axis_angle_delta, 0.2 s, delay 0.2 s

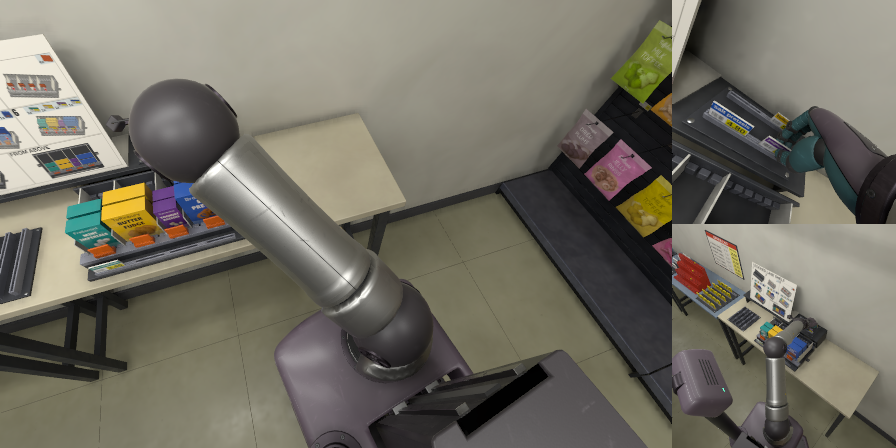R 732 172 112, 16 -3 -99, 97 -16 16, 0, tips 15 39 124, 23 53 125, 6 53 125, -10 40 60, -21 40 54. Base. Camera 3 123 694, 45 -24 -86, -47 -88 0

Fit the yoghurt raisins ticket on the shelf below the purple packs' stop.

position: -1.5 0.6 5.4; rotation: 0.20 -0.98 0.03 0.7; thumb: 0.1 1.0 -0.3; index: -0.1 -0.5 -0.2; middle: 0.0 -0.6 -0.3; ring: 0.0 0.1 -0.3; little: 0.0 0.1 -0.2
base: 0.0 0.0 0.0
